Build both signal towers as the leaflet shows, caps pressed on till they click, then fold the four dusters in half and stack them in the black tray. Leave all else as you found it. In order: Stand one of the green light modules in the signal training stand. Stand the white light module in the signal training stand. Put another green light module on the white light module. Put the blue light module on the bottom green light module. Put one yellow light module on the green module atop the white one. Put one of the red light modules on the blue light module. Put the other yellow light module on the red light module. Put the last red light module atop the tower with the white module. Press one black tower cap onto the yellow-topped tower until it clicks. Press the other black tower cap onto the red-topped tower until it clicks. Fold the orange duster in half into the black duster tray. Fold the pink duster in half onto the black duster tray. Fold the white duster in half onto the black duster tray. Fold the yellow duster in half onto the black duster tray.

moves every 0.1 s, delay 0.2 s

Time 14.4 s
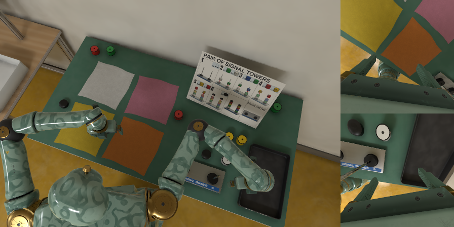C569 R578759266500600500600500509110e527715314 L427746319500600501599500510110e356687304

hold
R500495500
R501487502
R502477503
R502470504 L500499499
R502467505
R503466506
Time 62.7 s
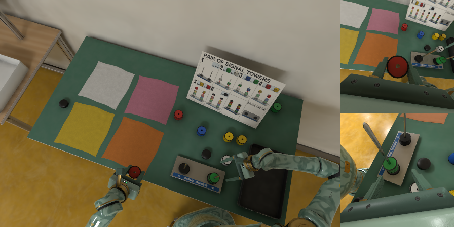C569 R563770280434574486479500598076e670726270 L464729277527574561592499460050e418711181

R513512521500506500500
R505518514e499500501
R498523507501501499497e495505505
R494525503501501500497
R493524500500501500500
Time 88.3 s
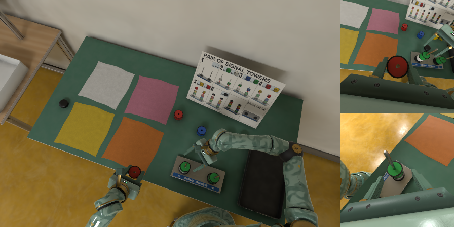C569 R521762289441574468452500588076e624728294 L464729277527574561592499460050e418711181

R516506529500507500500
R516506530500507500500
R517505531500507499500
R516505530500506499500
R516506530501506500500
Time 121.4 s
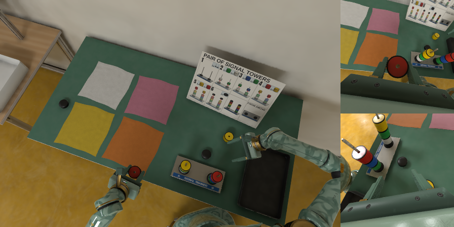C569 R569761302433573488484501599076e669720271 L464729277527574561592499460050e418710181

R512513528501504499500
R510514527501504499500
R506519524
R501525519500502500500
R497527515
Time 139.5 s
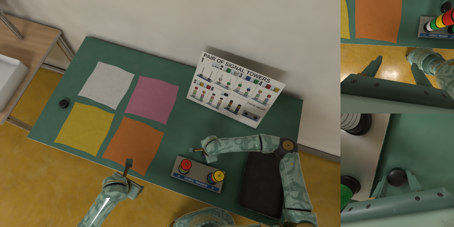C569 R544791302500600500473500596049e614718296 L460734264509598515588499453080e420702196

R500466500
R500460500
R500457499499500500500
R500456499
R500457499500500500500
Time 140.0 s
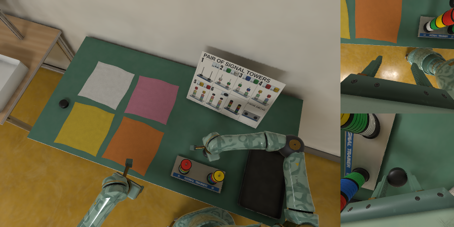C569 R544775302500600500473500596049e615710296 L460734264509598515588499453080e420702196

R500457498
R501457494
R501458490
R501459487
R501461483
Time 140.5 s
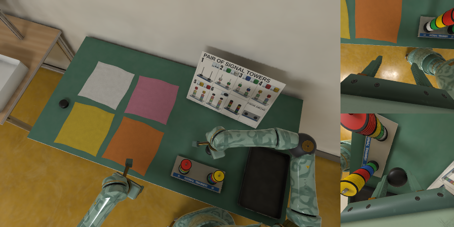C569 R544752300500600500473500596049e617694294 L460734264509598515588499453080e420702196

R501465479
R501472475
R501483468
R500492462
R500498462499500501500
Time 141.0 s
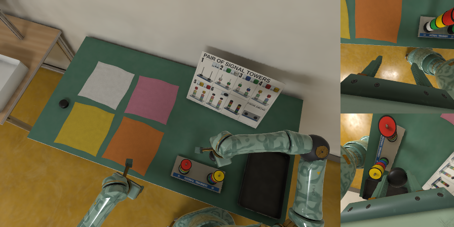C569 R544733289500600500473500596049e617680288 L460734264509598515588499453080e420702196

R500500464
R500500472
R500500481
R500500490
R500500497500500500500
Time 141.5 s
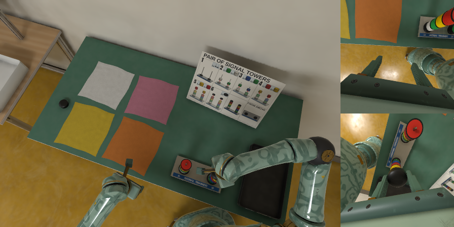C569 R545732271500600500473500596049e617674285 L460734264509598515588499453080e420702196

hold
hold
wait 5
R504504500
R507509501
R509511502
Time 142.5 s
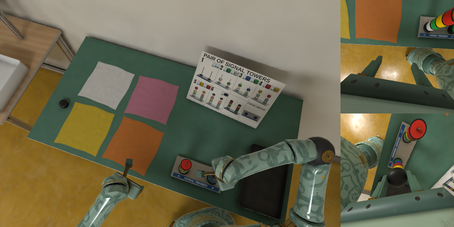C569 R545732269500600500473500596049e616673285 L460734264509598515588499453080e420702196

R509512501500500499500
R508512501
R508511501
R505509501
R502507500
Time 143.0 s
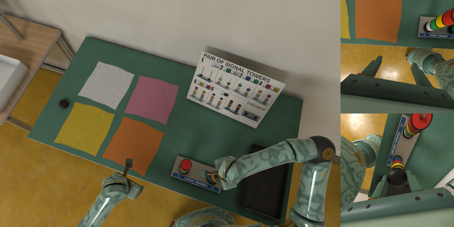C569 R549739270500600500473500596049e620677287 L460734264509598515588499453080e420702196

R500507500
R500506500
R500505500
R500505499
R500505499
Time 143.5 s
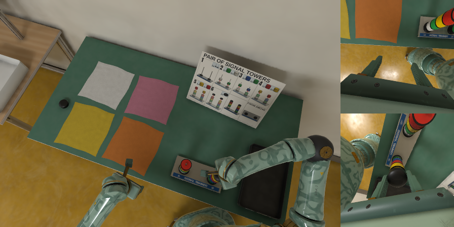C569 R550743271500600500473500596049e621680288 L460734264509598515588499453080e420702196

R501505499
R501504499
R500502500
R500501499
hold
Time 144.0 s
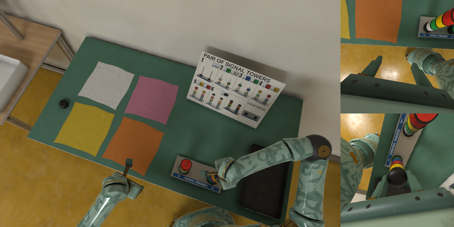C569 R550746271500600500473500596049e620681289 L460734264509598515588499453080e420702196

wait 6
R500502499
R500504499
R500505499
R500506499
R500507499
R500508499
R500509499
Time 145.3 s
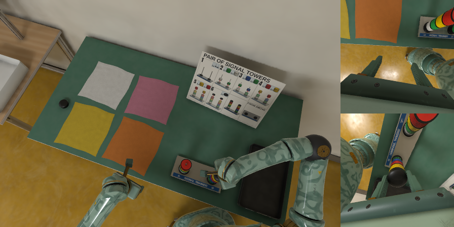C569 R550746271501600500473501596049e620682289 L460734264509598515588499453080e420702196

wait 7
R500506499
R500504499
R500501499
R500499499
R500498499
R500497499
R500496499
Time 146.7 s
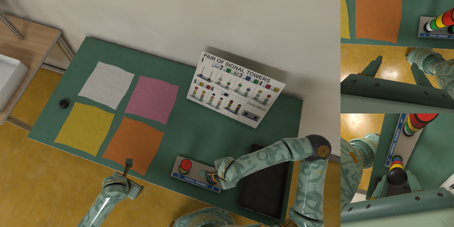C569 R550746271501600499473501596049e620682289 L460734264509598515588499453080e420702196

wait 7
R500496499500500500523
hold
hold
hold
hold
hold
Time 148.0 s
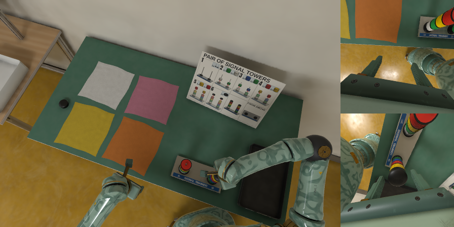C569 R550745271501600499473501596072e620681289 L460734264509598515588499453080e420702196

hold
R501491499
R501481499
R502473500
R504470502
R512476507500500501500
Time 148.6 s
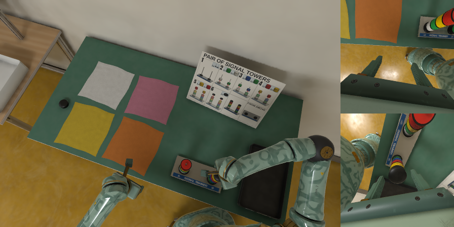C569 R550741271501600500473501596072e621679287 L460734264509598515588499453080e420702196

R521487512500500502500
R527494516499500502500
R531498519499500502500
R532500519500499502500
R532500519500499503500
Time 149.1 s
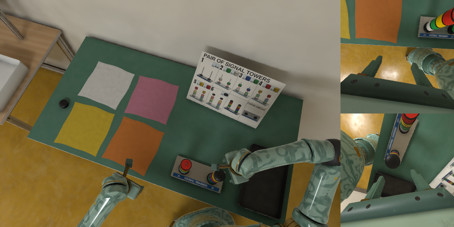C569 R559731276498600499474500596072e633676284 L460734264509598515588499453080e420702196

R532500520499500502500
R532500520499500502500
R531499520500500502500
R531499519500500502500
R532500519499499502500
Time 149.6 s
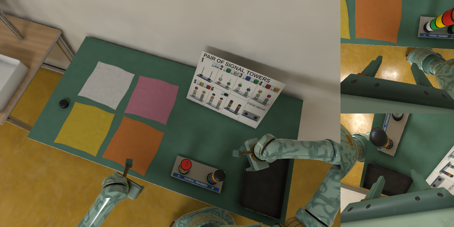C569 R576731287492600497473500596072e652686279 L460734264509598515588499453080e420702196

R532500519499499502500
R531499519500500502500
R531499519500500502500
R529499518500500502500
R526500516500500502500
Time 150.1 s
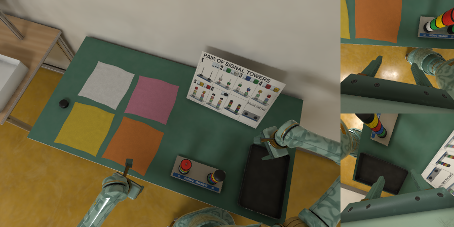C569 R594730299487599496472500596072e665694272 L460734264509598515588499453080e420702196

R519499512500500501500
R513499508500500501500
R507500504
hold
hold
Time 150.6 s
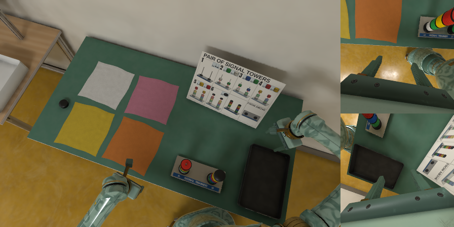C569 R606730307483598495471500596072e671698267 L460734264509598515588499453080e420702196

hold
hold
hold
B501504496
B504512490
B507521483
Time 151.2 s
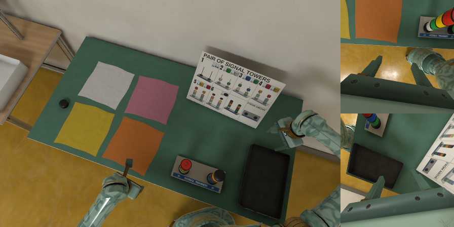C569 R607730307483598496472499596072e671699267 L460734264509598515588499452080e420702196

B510529476
B513537469
B515544463
R499499500 B517549458
B519554453
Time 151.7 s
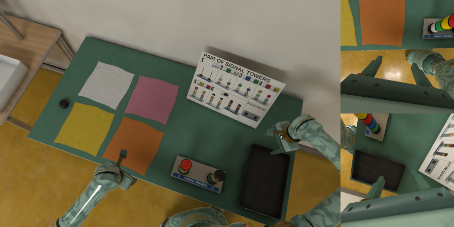C569 R602730303483598497480499598072e664699259 L452734274510598514583500445080e408702208

B521559450
B522562448
B523563447
B524564445
B523564445
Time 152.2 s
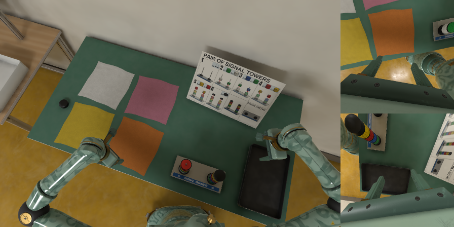C569 R591730297483598501499499600072e644699242 L438734296513598512572499430080e383702238

B522562448
B521559450
B519554454
L502499499 B518550457
B515543464
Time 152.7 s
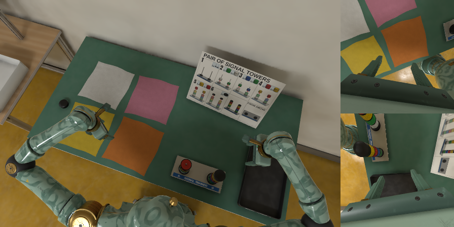C569 R578730292483598504519499598072e619699228 L428734323515598509556499417080e362702277

B513537469
B510530475
B507521483
B504512490
hold
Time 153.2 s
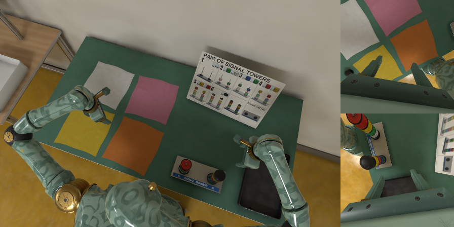C569 R569730291484598506531499595072e601699222 L424734340516598507545499411080e353702304

hold
hold
hold
L491505504500501500500
L482509507500502501500
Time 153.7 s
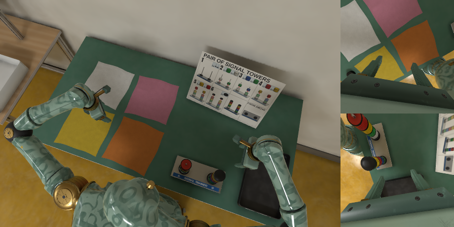C569 R569730291484598506532499595072e599699221 L424734341516598507544499410080e352702308

L473514511499502502500
L466518514499503502500
L463519515500503502500
L463519515500503503500
L464519515500503503500
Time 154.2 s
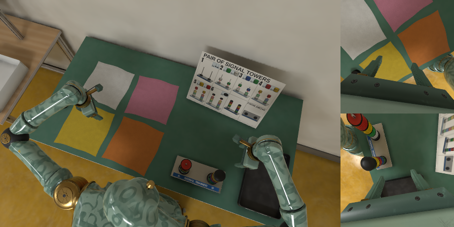C569 R569730291484598506532499595072e599699221 L411741347514599505540499409080e347706303

L464520516500504503497
L464519516499504503500
L463519516499503503500
L463519515500503502500
L463519515500503502500
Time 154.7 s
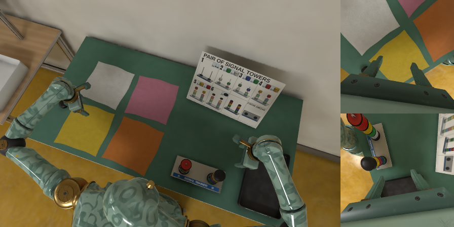C569 R569730291484598506532499595072e599699221 L391752355510599503534499406077e342711297

L464519516500503503500
L464519516500503503500
L464519516500503503500
L464519516501503503500
L464519516501504503500
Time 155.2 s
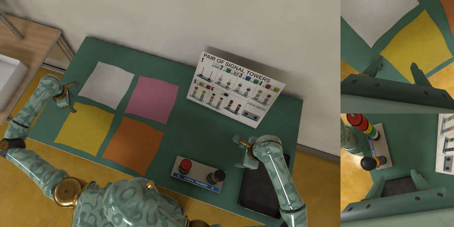C569 R569730291484598506532499595072e599699221 L370763364506600501528499404077e341714295

L465518516500503502500
L468517515500503502500
L472515513500503503497
L477512511e508500511
L484508508501501501500
